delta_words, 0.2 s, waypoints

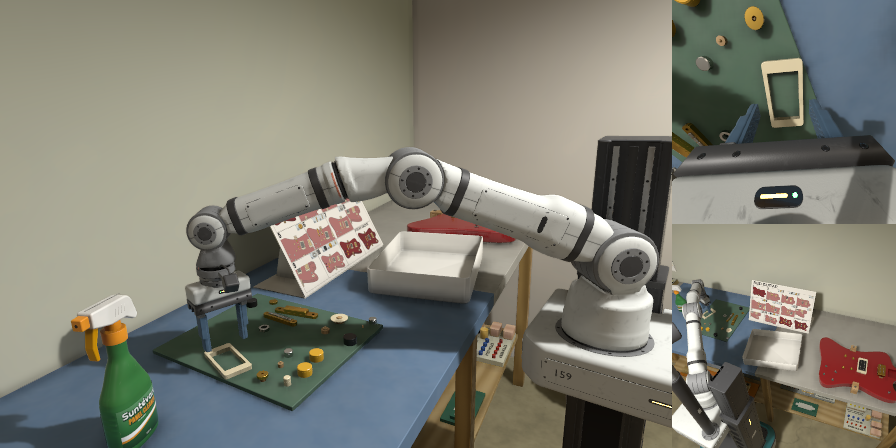R -239 437 801, 0 100 1, -81 0 -59, 64. Base. Camera 501, -1 26 96, 100 5 0

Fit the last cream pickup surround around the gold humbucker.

R left 1 down 5 near 1 tipaway 0 B500500500
